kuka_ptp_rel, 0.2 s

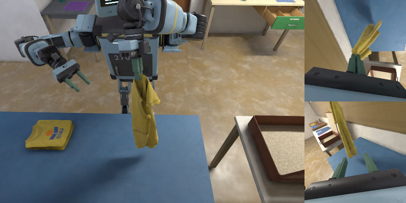R joints 91 76 -60 132 96 -39 3, 432 -182 434, 53 74 -42, 82 -58 0, 50. L joints 140 14 -85 70 92 -104 -65, 541 91 588, 45 10 -89, -79 51 -35, 2. Torso joints 487. Base. Camera 1010 144 1000, -65 -1 -76, -2 100 0

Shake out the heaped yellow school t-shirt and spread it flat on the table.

R: PTP_REL {A1 0.21, A2 0.16, A3 0.21, A4 0.23, A5 0.07, A6 -0.09, A7 0.17}
L: PTP_REL {A1 1.50, A2 -1.10, A3 -2.42, A4 0.89, A5 -2.95, A6 0.34, A7 -4.39}
L: GRIP(0.2)
